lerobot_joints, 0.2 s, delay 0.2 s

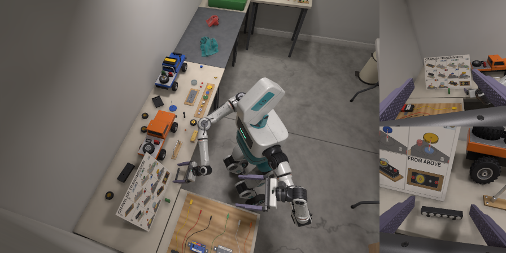R joints 83 -9 -115 66 -139 89 120, 617 -24 837, 70 -42 -57, -52 -85 -1, 120. L joints 14 76 59 117 -68 87 6, 364 366 1307, 82 -48 -30, -50 -86 1, 128. Torso joints 329. Base. Camera 634 659 2441, -12 -54 -84, -95 32 -7
{"right_j1.pos": 82.9, "right_j2.pos": -8.9, "right_j3.pos": -114.6, "right_j4.pos": 66.4, "right_j5.pos": -138.9, "right_j6.pos": 89.2, "right_j7.pos": 119.9, "right_grip.pos": 94, "left_j1.pos": 13.6, "left_j2.pos": 76.0, "left_j3.pos": 59.1, "left_j4.pos": 116.7, "left_j5.pos": -68.2, "left_j6.pos": 87.3, "left_j7.pos": 5.9, "left_grip.pos": 100, "t1.pos": 329.2, "forward.pos": 0.0, "left.pos": 0.0, "turn_left.pos": 0.0}

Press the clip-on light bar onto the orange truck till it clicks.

{"right_j1.pos": 81.0, "right_j2.pos": -9.3, "right_j3.pos": -115.6, "right_j4.pos": 63.8, "right_j5.pos": -139.9, "right_j6.pos": 87.2, "right_j7.pos": 119.9, "right_grip.pos": 94, "left_j1.pos": 13.6, "left_j2.pos": 75.9, "left_j3.pos": 59.1, "left_j4.pos": 116.7, "left_j5.pos": -68.2, "left_j6.pos": 87.3, "left_j7.pos": 5.9, "left_grip.pos": 100, "t1.pos": 329.2, "forward.pos": 0.1, "left.pos": 0.0, "turn_left.pos": 0.0}
